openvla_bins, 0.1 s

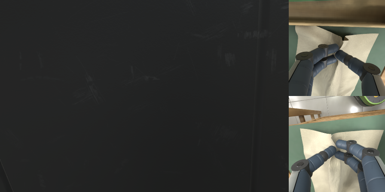R 73 236 955, 12 93 34, -71 32 -63, 0, tips 0 -10 143, 12 7 145, -12 2 145. L -77 193 1133, 11 93 35, 71 -32 62, 0, tips 0 6 142, 12 -5 145, -12 -6 144. Base. Camera 635, -12 -93 -35

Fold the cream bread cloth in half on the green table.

129 123 126 128 128 128 1 128 128 128 128 128 128 128 128 128 128 123 126 128 128 128 0 128 128 128 128 128 128 128 128 128 128 128 128
